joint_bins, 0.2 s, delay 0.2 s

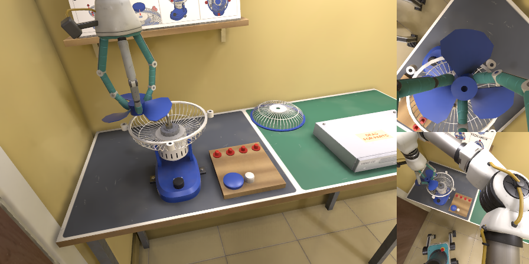R joints 87 27 -86 71 -94 90 -120, 621 -75 235, 1 1 -100, 96 -28 1, 29, tips 0 -20 199, 19 11 199, -18 10 199. Torso joints 420. Base. Camera 182 63 454, 69 -45 -57, -59 -80 -8

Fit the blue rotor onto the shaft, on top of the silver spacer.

126 131 128 128 128 126 108 21 128 128 128 128 128 128 128 128 128 128 128 128 128
